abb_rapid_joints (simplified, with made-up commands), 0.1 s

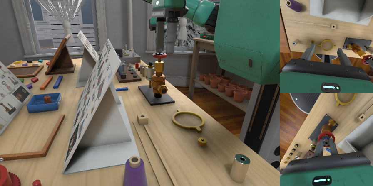R joints 116 40 -101 129 -69 83 122, 381 -128 226, -1 0 -100, 60 80 0, 19. L joints 113 35 -93 116 112 -91 80, 442 104 271, 0 0 -100, 0 -100 0, 74. Torso joints 527. Base. Camera 607 578 344, -18 -90 -40, -98 20 0
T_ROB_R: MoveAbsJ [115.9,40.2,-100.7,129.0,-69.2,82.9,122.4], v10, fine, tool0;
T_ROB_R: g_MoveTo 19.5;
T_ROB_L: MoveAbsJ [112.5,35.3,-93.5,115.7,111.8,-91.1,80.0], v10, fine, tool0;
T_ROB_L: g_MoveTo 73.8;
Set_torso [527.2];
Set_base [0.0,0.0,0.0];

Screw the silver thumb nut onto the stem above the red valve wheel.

T_ROB_R: MoveAbsJ [120.1,39.5,-105.5,129.0,-67.9,79.4,148.6], v200, fine, tool0;
T_ROB_R: g_MoveTo 0.3;
T_ROB_L: MoveAbsJ [112.6,35.3,-93.4,115.5,111.9,-91.2,80.0], v10, fine, tool0;
Set_torso [526.4];
Set_base [0.0,-0.1,0.0];
